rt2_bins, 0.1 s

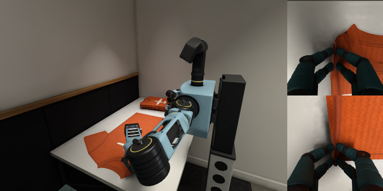R 285 -311 26, 0 0 -100, 100 -1 0, 1, tips 18 -8 131, 19 9 132, -19 9 132, -19 -9 131. L 283 292 24, 0 0 -100, 100 0 0, 2, tips 18 8 130, 19 -9 131, -19 -9 131, -19 8 131. Base. Camera -46 777 606, 45 -84 -31, -88 -47 -3

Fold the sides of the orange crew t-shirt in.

0 128 128 128 128 128 128 255 128 111 136 128 148 142 128 148 142 128 109 141 128 128 128 128 128 128 255 128 144 136 128 108 142 128 109 141 128 147 141 128 128 128
